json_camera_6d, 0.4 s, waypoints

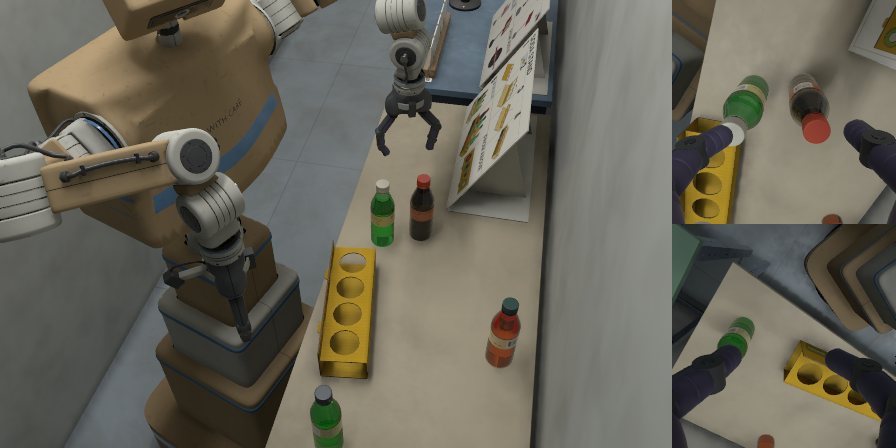R -147 140 1022, 6 70 72, -32 -67 67, 57, tips 0 -37 146, 0 36 147. L 148 -162 1401, 4 70 71, 99 -13 7, 76, tips 0 49 146, 0 -43 147. Base. Camera 1916, -5 -70 -72
{"right": {"position": [-0.147, 0.140, 1.022], "rotation": [-0.947, 0.264, -0.182, -0.316, -0.668, 0.673], "gripper": 0.057, "thumb": [0.000, -0.037, 0.146], "index": [0.000, 0.036, 0.147]}, "left": {"position": [0.148, -0.162, 1.401], "rotation": [-0.145, -0.702, 0.697, 0.988, -0.133, 0.071], "gripper": 0.076, "thumb": [0.000, 0.049, 0.146], "index": [0.000, -0.043, 0.147]}, "base": [0.000, 0.000, 0.000]}

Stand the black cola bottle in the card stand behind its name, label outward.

{"right": {"position": [-0.155, 0.146, 1.015], "rotation": [-0.948, 0.258, -0.188, -0.315, -0.666, 0.676], "gripper": 0.057, "thumb": [0.000, -0.037, 0.146], "index": [0.000, 0.037, 0.147]}, "left": {"position": [0.176, -0.178, 1.461], "rotation": [-0.146, -0.704, 0.695, 0.988, -0.138, 0.068], "gripper": 0.059, "thumb": [0.000, 0.041, 0.146], "index": [0.000, -0.035, 0.147]}, "base": [0.000, 0.000, 0.000]}
